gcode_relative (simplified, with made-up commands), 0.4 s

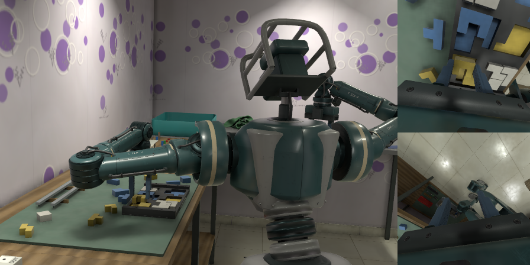R 341 -271 221, -1 0 -100, -78 -62 0, 57. L 272 382 53, -1 0 -100, -33 -94 0, 41. Base. Camera -1118 485 499, 96 -20 -17, -20 -98 3

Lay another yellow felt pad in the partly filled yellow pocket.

T2 G91 G1 X0.0 Y0.0 Z-7.1 A0.0 B0.0 C0.0 S37.7
